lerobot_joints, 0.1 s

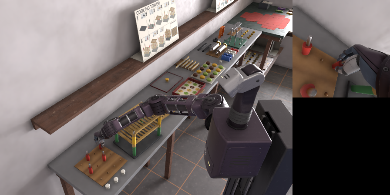R joints 57 42 -76 66 32 -65 86, 594 -335 39, 0 0 -100, 68 -73 0, 13, tips 13 25 105, 20 51 105, 6 50 105, -8 34 55, -18 33 50. Torso joints 745. Base. Camera 374 610 1090, -2 -79 -61, -100 2 1
{"j1.pos": 56.9, "j2.pos": 41.8, "j3.pos": -76.0, "j4.pos": 66.1, "j5.pos": 32.0, "j6.pos": -64.8, "j7.pos": 86.2, "grip.pos": 16, "thumb_x.pos": 12.7, "thumb_y.pos": 25.2, "thumb_z.pos": 104.6, "index_x.pos": 20.1, "index_y.pos": 51.4, "index_z.pos": 105.1, "middle_x.pos": 5.6, "middle_y.pos": 50.5, "middle_z.pos": 105.2, "ring_x.pos": -8.1, "ring_y.pos": 34.0, "ring_z.pos": 55.1, "little_x.pos": -17.5, "little_y.pos": 32.8, "little_z.pos": 49.5, "t1.pos": 744.9, "forward.pos": 0.0, "left.pos": 0.0, "turn_left.pos": 0.0}

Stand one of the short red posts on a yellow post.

{"j1.pos": 57.0, "j2.pos": 41.9, "j3.pos": -75.9, "j4.pos": 66.3, "j5.pos": 32.0, "j6.pos": -65.0, "j7.pos": 86.1, "grip.pos": 0, "thumb_x.pos": 13.7, "thumb_y.pos": 39.2, "thumb_z.pos": 100.6, "index_x.pos": 19.1, "index_y.pos": 47.4, "index_z.pos": 104.1, "middle_x.pos": 4.6, "middle_y.pos": 45.5, "middle_z.pos": 103.2, "ring_x.pos": -8.1, "ring_y.pos": 34.0, "ring_z.pos": 52.2, "little_x.pos": -17.5, "little_y.pos": 32.8, "little_z.pos": 47.6, "t1.pos": 745.0, "forward.pos": 0.0, "left.pos": 0.0, "turn_left.pos": 0.0}
